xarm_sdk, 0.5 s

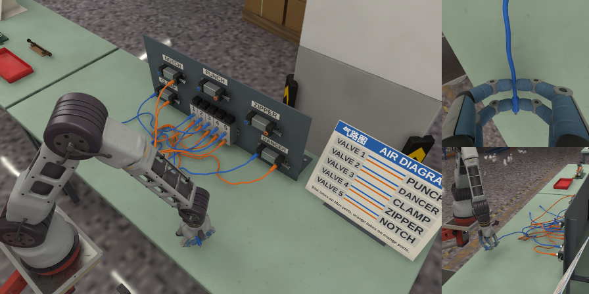R 620 -307 43, 6 13 -99, 92 -38 0, 1, tips 19 -10 129, 18 8 129, -18 11 131, -18 -11 131. Base. Camera 278 -740 1089, 50 45 -74, 65 -76 -2
arm.set_servo_cartesian([620.3, -307.4, 43.3, 179.9, -8.2, 67.6])
arm.set_gripper_position(9)
arm.move_thumb(18.7, -9.8, 129.3)
arm.move_index(18.4, 7.6, 129.1)
arm.move_middle(-18.4, 11.1, 130.6)
arm.move_ring(-18.4, -11.4, 130.7)
base.move(0.0, 0.0, 0.0)

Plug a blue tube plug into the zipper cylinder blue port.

arm.set_servo_cartesian([623.4, -306.1, 47.3, 180.0, -8.3, 68.5])
arm.set_gripper_position(0)
arm.move_thumb(18.7, 4.1, 120.6)
arm.move_index(18.4, -13.3, 114.4)
arm.move_middle(-18.4, -13.5, 113.8)
arm.move_ring(-18.4, 13.1, 113.9)
